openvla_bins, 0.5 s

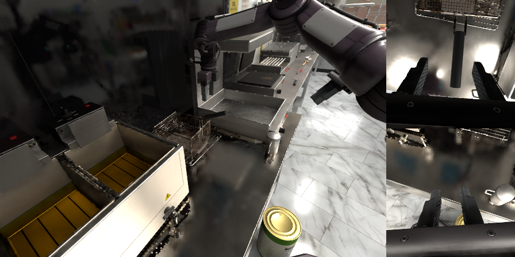R 447 -107 669, -60 60 53, 20 -53 83, 26. L 69 -153 854, 4 82 57, 52 -50 69, 60. Camera 720, -7 -83 -55

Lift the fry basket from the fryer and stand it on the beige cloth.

128 128 128 128 128 128 60 128 130 128 128 128 128 139
